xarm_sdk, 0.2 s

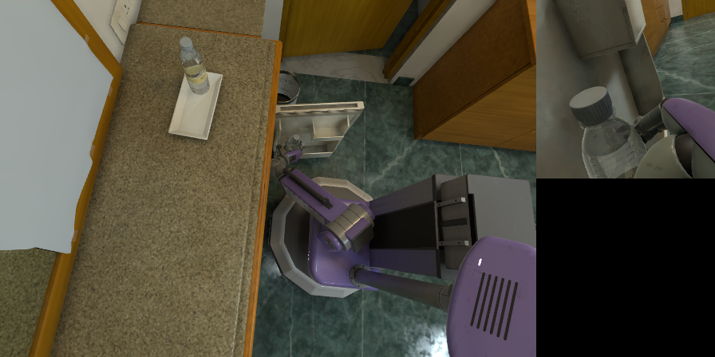R 222 -453 229, 6 -81 -58, -100 -5 -4, 52, tips 15 14 122, 23 82 124, 6 80 123, -8 28 64, -17 31 57. Camera 379 104 1613, -3 -25 -97, -99 -10 5
arm.set_servo_cartesian([222.0, -452.8, 229.2, -176.4, -54.4, -90.0])
arm.set_gripper_position(476)
arm.move_thumb(14.9, 13.9, 122.4)
arm.move_index(23.3, 81.9, 123.7)
arm.move_middle(5.6, 80.2, 122.9)
arm.move_ring(-7.8, 28.4, 64.2)
arm.move_little(-17.1, 31.4, 56.6)

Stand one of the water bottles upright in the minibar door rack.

arm.set_servo_cartesian([222.0, -452.5, 229.7, -176.4, -54.4, -90.0])
arm.set_gripper_position(340)
arm.move_thumb(20.2, 50.0, 110.4)
arm.move_index(22.4, 69.0, 123.6)
arm.move_middle(5.4, 60.2, 117.8)
arm.move_ring(-8.0, 28.4, 62.9)
arm.move_little(-16.1, 30.8, 58.0)
